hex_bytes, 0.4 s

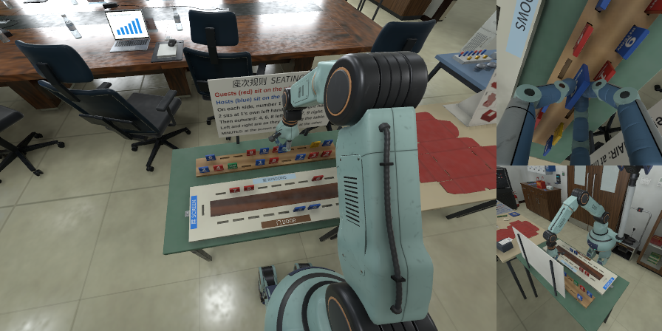R 160 632 518, 1 100 -1, -16 1 99, 3, tips 0 -12 146, 6 6 143, -5 6 144. Base. Camera 719, 0 83 55, 100 0 0

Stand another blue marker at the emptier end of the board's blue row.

BBC4CC80B800800800E1E800800800800800800800800800800800800
